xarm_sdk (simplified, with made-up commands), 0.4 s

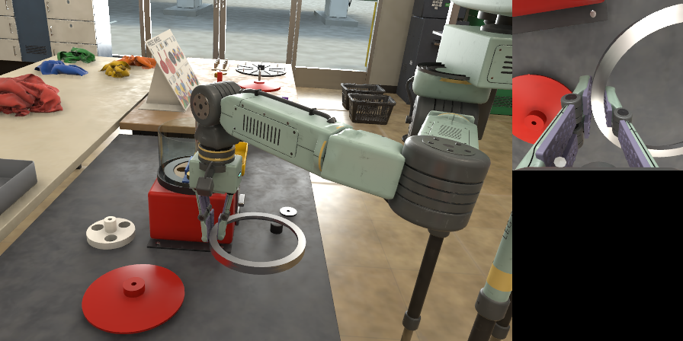R 647 113 113, 0 0 -100, -99 14 0, 13. Base. Camera 569 794 554, 1 -91 -42, -100 -4 6
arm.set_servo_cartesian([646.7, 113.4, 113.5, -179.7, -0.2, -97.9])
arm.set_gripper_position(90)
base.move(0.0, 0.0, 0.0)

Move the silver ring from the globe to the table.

arm.set_servo_cartesian([637.6, 126.0, 40.4, -180.0, 0.2, -97.5])
arm.set_gripper_position(0)
